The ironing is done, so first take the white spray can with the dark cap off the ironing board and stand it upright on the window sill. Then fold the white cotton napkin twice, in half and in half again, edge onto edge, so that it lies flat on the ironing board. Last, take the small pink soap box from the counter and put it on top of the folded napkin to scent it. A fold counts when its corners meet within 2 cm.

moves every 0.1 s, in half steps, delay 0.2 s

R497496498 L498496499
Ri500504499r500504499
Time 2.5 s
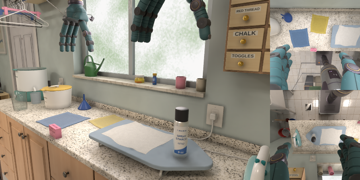C512 R528487412500600499424500565202t500381732i537616735m500616735r463616735e454384328 L417496537500600500576500435202t500620732i537383734m500383734r463383734e337391459

Ri500517493r500517493 L497498498
R498498499i500527487r500527487
Ri500531483r500531483
Ri500522486r500522486
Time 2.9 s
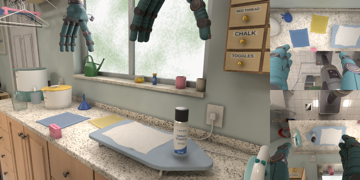C512 R528487412500600499424500565202t500381732i537628731m500616735r463628731e454384328 L417496537500600500576500435202t500620732i537383734m500383734r463383734e337391459

Ri500519485r500519485
Ri500513489r500513489
hold
Rt500501500
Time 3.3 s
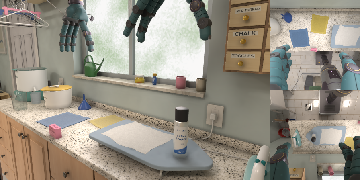C512 R528487412499600499424500565202t500380732i537658711m500616735r463658711e454384328 L417496537500600500576500435202t500620732i537383734m500383734r463383734e337391459

R497502498502500497500t500501500m500499500 L493508495500494500500
R498512496505500496500t500510504i500496504m500484505r500496504 L487528491500486497500
R496522495509498494500t500502500i500501500m500498500r500501500 L479552485501478496500
R497530493511498491500t500503499m500499498 L471570482501470496500
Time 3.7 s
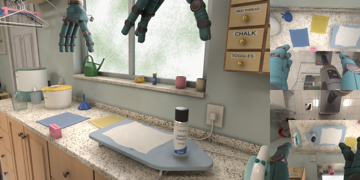C512 R528488412501600500424500565202t500382732i537664707m500615735r463664707e454384328 L416498537500600500578500437202t500620732i537383734m500383734r463383734e337391459

R499538492515498486500m500502497 L466580479499466494500
R501546491518498485500t500502499m500498499 L463584479499464494500
R500550493520498485500t500504500m500496500 L463586479500462493500
R500550493520498485500t500505500m500495500 L465588477500462493500
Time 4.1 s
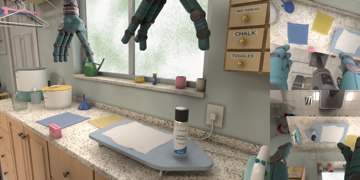C512 R528496411507599508423501564195t500386732i537664707m500610735r463664707e450383323 L411513533503600500589497455202t500620732i537383734m500383734r463383734e334390458

R500550490520498485500t500509500m500496500 L465588477499462494500
R500552490520498485500t500503500m500496500 L465586477499464494500
R501552491520498485500t500506500m500496500 L465586477501464496500
R501552491520498485500t500501500m500496500 L466586476502464494500
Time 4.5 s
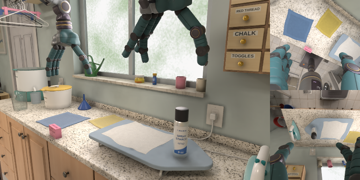C512 R529507410517596521422500563181t500394732i537664707m500604735r463664707e445381316 L404532529507600500598493482202t500620732i537383734m500383734r463383735e331389458

R501552491520498485500t500507499m500496499 L467586477500462493500
R500554490519496484500t500507499m500496499 L465586477499462494500
R501554491519498484500t500509500m500496500 L466580479501466496500
R500556493519498484500t500506500m500494500 L469574481500470497500e514516522
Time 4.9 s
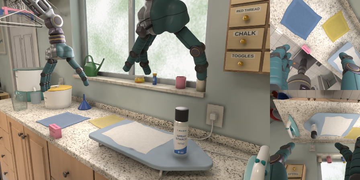C512 R530519410526590534421499562170t500399732i537664707m500598734r463664707e441380312 L398551524511599502599489509202t500620732i537383734m500383735r463383735e331390459

R500546493515498489500t500507500m500494500 L479550485500478497500
R502526494509498494500m500495500 L489524492
R502510497504500498500t500500499m500495500 L495502497502496501500
R500506497501500498500t500499500 L497500498
